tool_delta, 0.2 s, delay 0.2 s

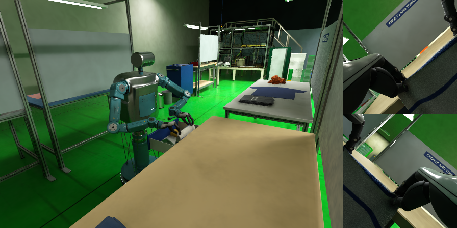R 37 601 1241, 65 72 -24, 68 -69 -25, 1, tips 16 36 125, 22 52 126, 5 52 127. L 142 602 1398, 52 73 -44, -56 68 47, 1, tips 15 -36 124, 22 -52 126, 4 -52 126. Base. Camera 1435, -1 34 94, 100 3 0

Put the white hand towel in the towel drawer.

R501490505502506494499t505540479i496471484m500483490 L500510502497500499499t506461479i496529484m501514492 B500500500
